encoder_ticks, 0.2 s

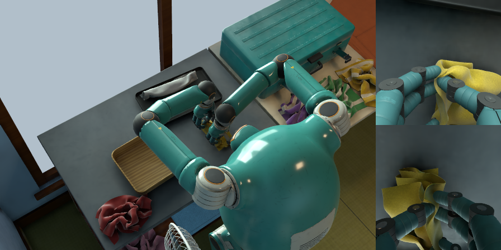R joints 80 31 -82 118 62 -87 12, 326 -3 828, 14 1 -99, -4 100 1, 0, tips 0 -12 144, 12 2 146, -12 1 145. L joints 89 30 -85 95 -99 76 -4, 414 -1 830, 1 0 -100, 4 -100 0, 0, tips 0 6 143, 12 -5 146, -12 -6 146. Torso joints 476. Base. Camera -393 620 2466, 43 -29 -85, -53 -85 2
2955,2399,1120,3394,2757,1059,2187,0,0,-12,144,12,2,146,-12,1,145,3058,2394,1077,3127,923,2916,2001,0,0,6,143,12,-5,146,-12,-6,146,476,0,0,2048

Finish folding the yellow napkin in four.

2955,2404,1121,3398,2758,1059,2187,0,0,10,133,12,-17,136,-12,-16,136,3059,2391,1078,3125,924,2917,2002,0,0,-15,131,12,14,136,-12,12,136,476,0,0,2048
